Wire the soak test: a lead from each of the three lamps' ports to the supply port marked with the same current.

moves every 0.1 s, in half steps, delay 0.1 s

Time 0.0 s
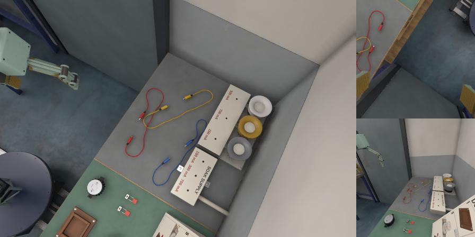C571 R403665335512599511401511506176e327487298

hold
B500495500
B500484500
B500469499
B500457499
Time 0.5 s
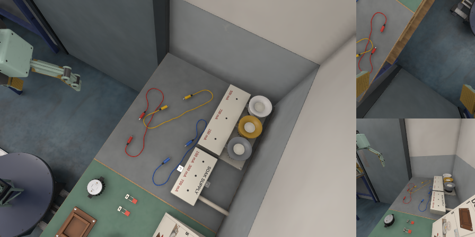C571 R408665332512599511401512506176e333487294

B501450499
B501449499
B500454499
B500464499
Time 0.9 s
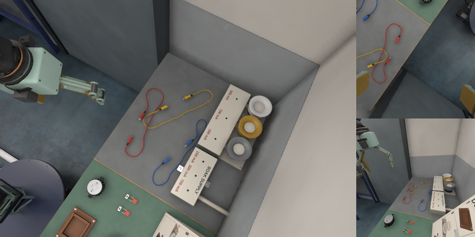C571 R427665320512599511401511506176e352487283

B500478499
hold
hold
hold
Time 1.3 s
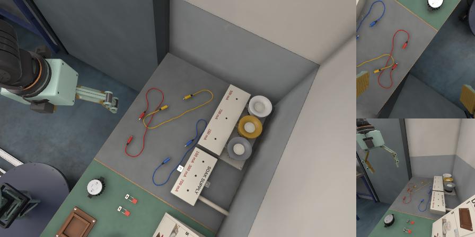C571 R432665317511599511401511506176e357487280

hold
hold
R509504495504504502460
R521508485508510505460
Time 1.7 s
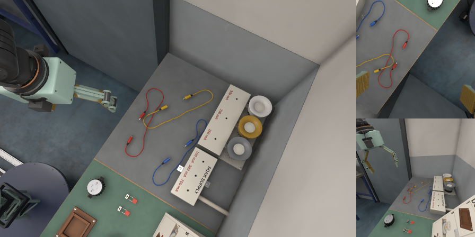C571 R432665317512599512401511507176e357488280

R540518473514516508460
R555526464520522509460
R572538456524526509460
R574544453526528508460
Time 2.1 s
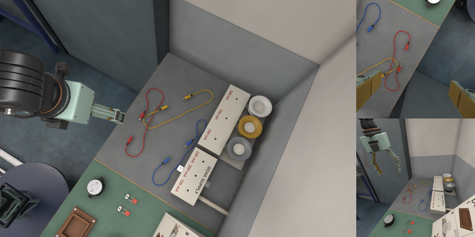C571 R444671310507597523403501524125e371493273

R576550451525528503460
R574552453526526501460
R573554455524528497460
R572558454525528494463
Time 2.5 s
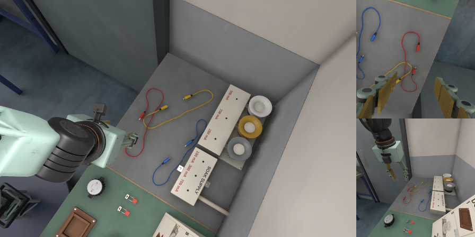C571 R460682299510591539410492542067e390505261

R567560457524528493500
R567562457522530489500
R561560465518528487500
R555558467515528486500
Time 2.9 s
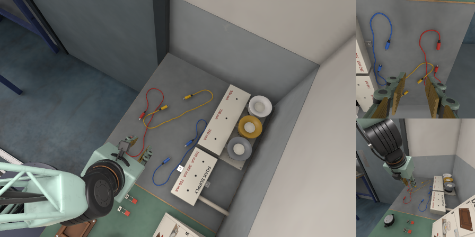C571 R475696291523583550420487558044e406518250

R550558470510526485500
R543560474504526484500
R535558481500524484500
R528556485495522484500
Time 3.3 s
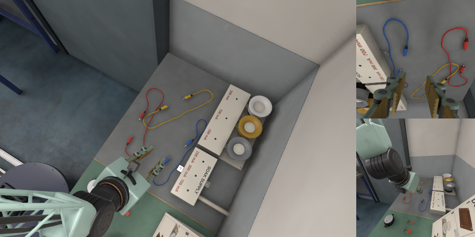C571 R485709285540577549430491571045e417530245

R518550491492518486500
R508538498490512492500
R503522501492508495500
hold
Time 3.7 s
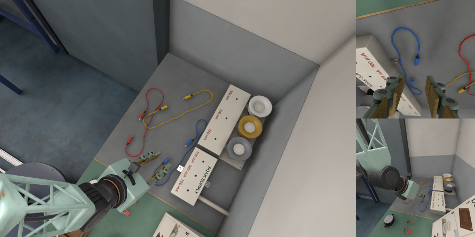C571 R487717283549576542436499577044e422536248

R497502502
hold
hold
hold
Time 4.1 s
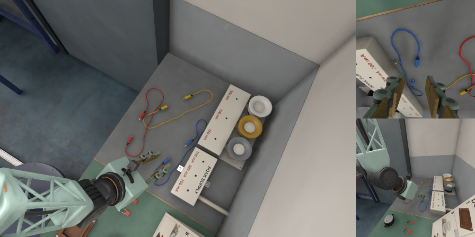C571 R487717284550577540437500578044e422537250

R505508504500500500480
R509518506
R512536509500502500500
R513548511
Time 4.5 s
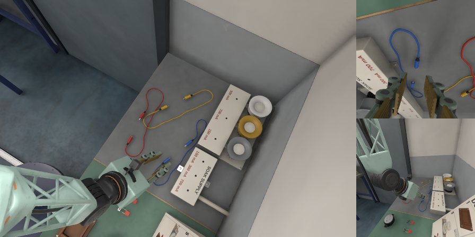C571 R489722285550577540438500578026e425541251

R512552509500502500500
R507546503500504500500
R500532500
R500520500
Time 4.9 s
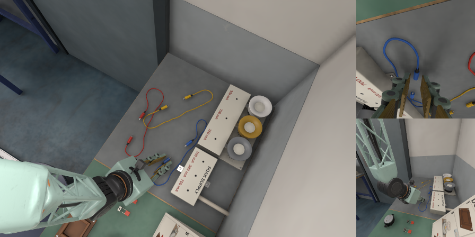C571 R491731286551577539439499579024e431550252

R498510501
hold
R500500500
hold
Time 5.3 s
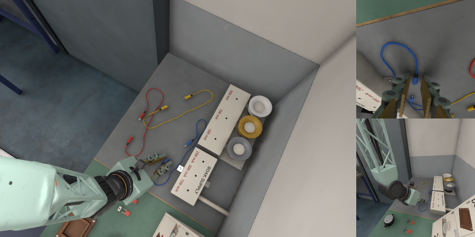C571 R490733286551577539439500579024e432551253

hold
R500502500
R500504500
R500504500
hold
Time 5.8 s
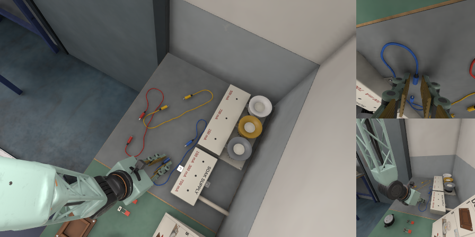C571 R490733286551577539439500579024e432551253

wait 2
R500502500500500500490
R500502500500500500490
R500502500500500500490
R500502500500500500486
hold
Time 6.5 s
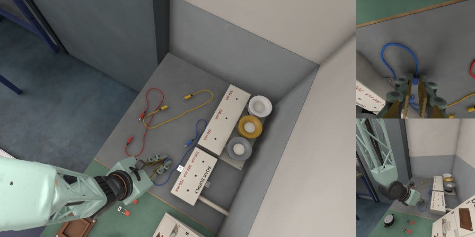C571 R490733286551577539439500579012e432551253

hold
R500500500
R500496500
R500492500
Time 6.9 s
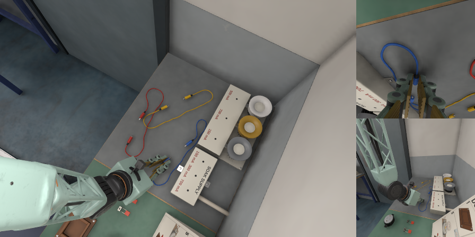C571 R490733286551577539439500579011e432551253

R502484499497494499500
R503476498493488500500
R504468495486480499500
R506462494478474499500
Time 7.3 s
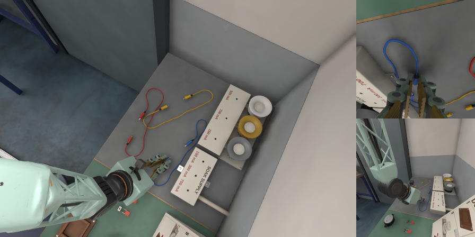C571 R491730286550577539436502577011e430548252

R506460494477472500500
R507462496474472499500
R506462494474472499500
R506460494473474498500
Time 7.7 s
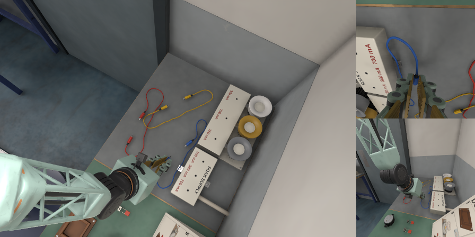C571 R492721284542584535420516557011e421535255

R505462492473474498500
R506462494472474496500
R506464491472476496500
R503464489472476496500
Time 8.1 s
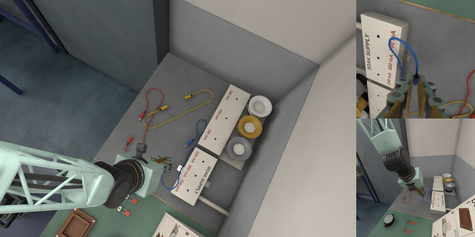C571 R493712282538589525411528535011e414527259

R504468488469476495500
R505470485469476495500
R507474481469478495500
R508476479470478497500
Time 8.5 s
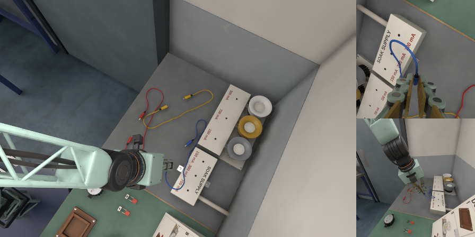C571 R494705279538592513407536511011e409522264

R508482479467480496500
R507490477467480496500
R514494477467480496500
R509504476467480496500
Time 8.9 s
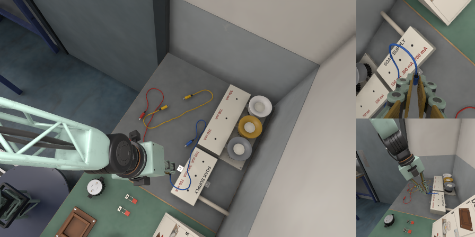C571 R495702274538592498408538486011e407520269

R511506479467478496500
R520504483469478495500
R513512483468480498500
R515514482467480496500
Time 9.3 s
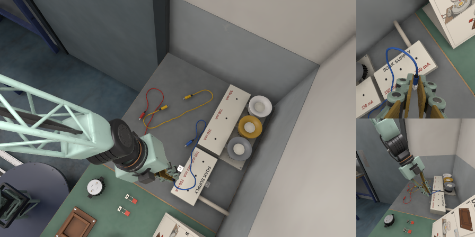C571 R499703269542589484414534463011e409524274

R517516485466478495500
R516518488469478495500
R516518488469478495500
R516520488469476495500
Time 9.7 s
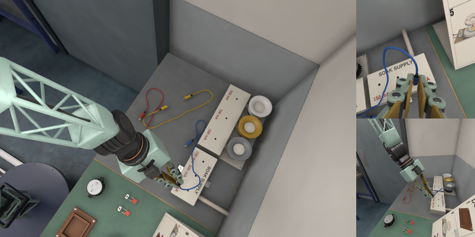C571 R502706266548583472423525441011e414530280

R517522490468476494500
R519522489470476493500
R515522491471476494500
R515522491473476493500
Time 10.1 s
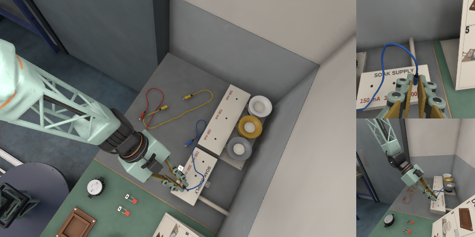C571 R507710263557574464436512424011e419538285

R512520493477480493500
R510516494482484494500
R507512496489490497500
R503506498495494499500
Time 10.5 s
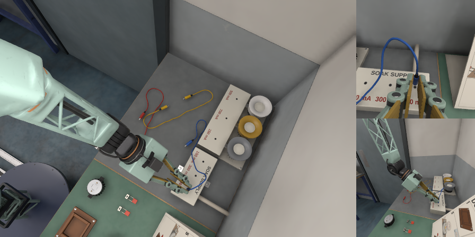C571 R509714262565566462448501414011e424545286

R502502499497496499500
hold
hold
hold
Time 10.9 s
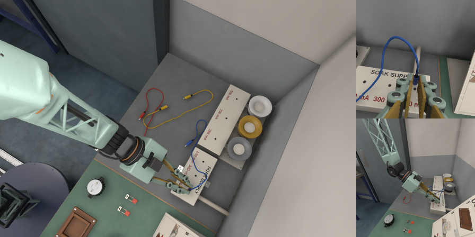C571 R510715262566565462450500413011e424546286

R496510498
R496518498
R497518499499500498500
R498512501
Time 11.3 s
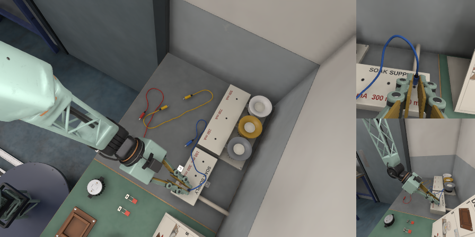C571 R509718261566564462450500413011e426548287

R500512500
R500514500
R500518500
R500520500
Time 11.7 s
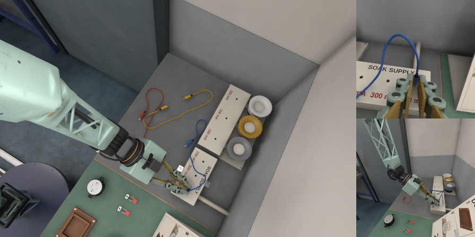C571 R509720262567564462450500413011e427551287

R500524500
R499524498
R499522498
hold
